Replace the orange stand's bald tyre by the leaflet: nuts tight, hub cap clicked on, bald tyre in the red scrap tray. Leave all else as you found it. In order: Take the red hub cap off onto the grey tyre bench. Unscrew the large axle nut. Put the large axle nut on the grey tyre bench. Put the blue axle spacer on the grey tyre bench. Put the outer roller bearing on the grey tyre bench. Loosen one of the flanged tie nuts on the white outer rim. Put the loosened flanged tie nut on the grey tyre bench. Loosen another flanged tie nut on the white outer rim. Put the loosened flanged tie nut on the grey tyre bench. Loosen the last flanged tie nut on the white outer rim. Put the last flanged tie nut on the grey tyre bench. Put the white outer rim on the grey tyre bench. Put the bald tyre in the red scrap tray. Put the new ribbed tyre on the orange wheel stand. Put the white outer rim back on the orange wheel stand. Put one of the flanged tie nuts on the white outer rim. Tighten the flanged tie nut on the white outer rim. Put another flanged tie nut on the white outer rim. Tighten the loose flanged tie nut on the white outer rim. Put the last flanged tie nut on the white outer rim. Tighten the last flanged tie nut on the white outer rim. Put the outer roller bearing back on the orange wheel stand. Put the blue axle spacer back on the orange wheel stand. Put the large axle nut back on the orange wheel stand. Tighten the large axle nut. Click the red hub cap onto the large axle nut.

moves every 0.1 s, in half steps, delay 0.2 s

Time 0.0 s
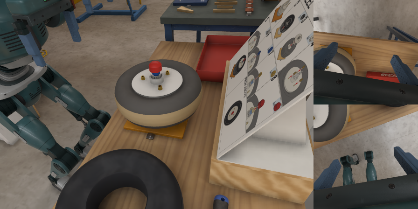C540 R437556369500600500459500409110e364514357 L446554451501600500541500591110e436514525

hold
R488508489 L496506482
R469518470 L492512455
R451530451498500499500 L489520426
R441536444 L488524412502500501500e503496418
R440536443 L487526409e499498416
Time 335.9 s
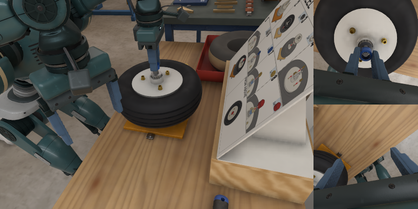C540 R462571323500600500426500433097e390530306 L490584392500600500478500403023e478536466

hold
hold
L500510500
L500520500
L500518500
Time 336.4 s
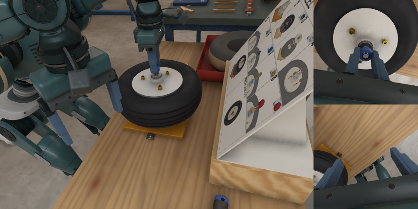C540 R462571323500600500426500433097e390530306 L490586392500600500478500403023e478537466

hold
hold
L499500502500500500520
hold
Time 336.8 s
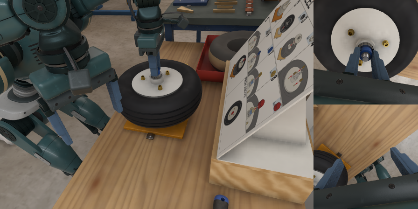C540 R462571323500600500426500433097e390530306 L490588392500600500478500403023e478538466

hold
hold
L501494498500498500500
L501464498500494500500
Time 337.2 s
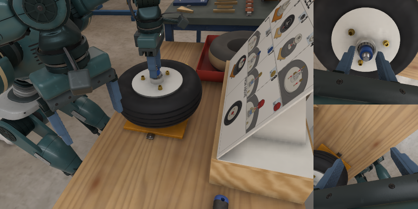C540 R462571323500600500426500433097e390530306 L490588393500600500478500403043e478538467

L502434505500488500500
L512430529498482499500
L525450559500476500500
L536488585500476500500
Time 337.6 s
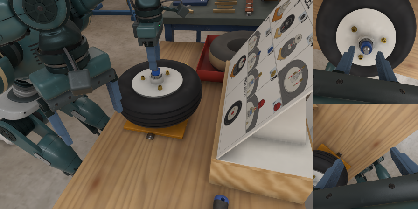C540 R462571323500600500426501433097e390530306 L491578395501600500486500401043e477533468

L539518598500476500496
L541536603500476500500
L543536602502476501500
L542536604502476501500
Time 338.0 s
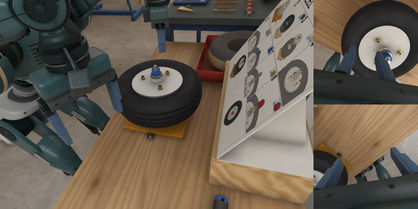C540 R462571323500600500426501433097e390530306 L498578411501600499501499400039e478533481

L541536603500476500500
L543536602500476500500
L543536602500474500500
L541536601500476500500e480520571
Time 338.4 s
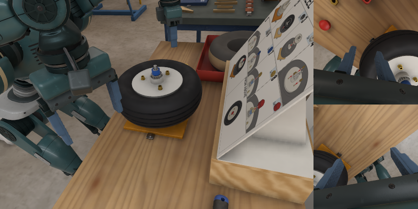C540 R462571323500600500426501433097e390530306 L507587436501600499521499402039e477540505

L540540600502476501500e480522564
L539552593502476501500e478524559
L534570581500476500500
L525586556500476500500
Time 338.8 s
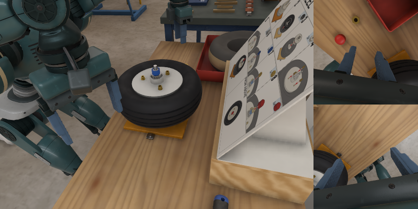C540 R462571323500600500426501433097e390530306 L515594454500600500536500407039e474543516

L514594533500478500500
L504588514500482500500
L501570503501488498500
L500540500501492498500
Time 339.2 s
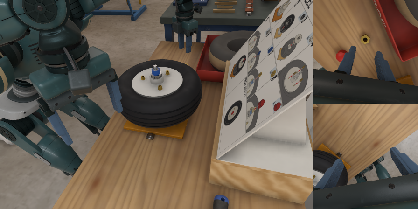C540 R462571323500600500426500433097e390530306 L519612465500600500551500414039e472551523

hold
L500502500500500500500
hold
L500504500500500500496
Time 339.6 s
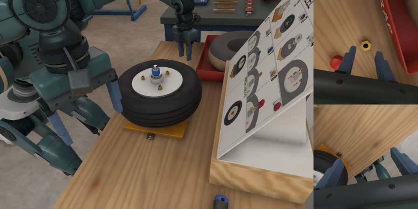C540 R462571323500600500426500433097e390530306 L519619465501600500555500416039e472554523

L501522498
L500544500
L500550500
L500542500
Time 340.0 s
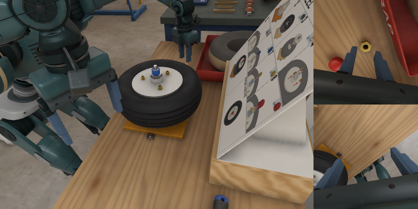C540 R462571323500600500426500433097e390530306 L519624465501600500555500416035e473556523

L500526500
L500510500
hold
L500500500500498500464
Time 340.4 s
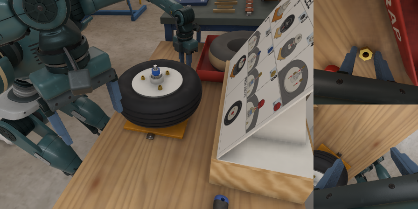C540 R462571323500600500426500433097e390530306 L519630465501600500555500416035e473558522

hold
hold
hold
hold
hold
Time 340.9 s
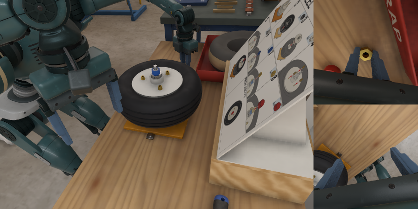C540 R462571323500600500426500433097e390530306 L519630465501600500556500417023e473558522

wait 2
L500466500500498500500
L500430500500492500500
L501402498500488500500e494460503
L499396497500484500500e493454501
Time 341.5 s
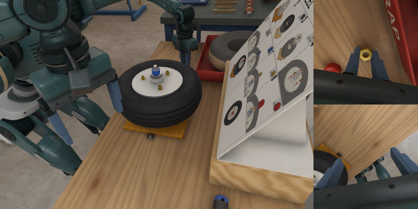C540 R462571323500600500426500433097e390530306 L519623465501600500558499418023e473556523

L494394486500482500500
L488400471500482500500
L478414448502482501500
L470432428501482503500
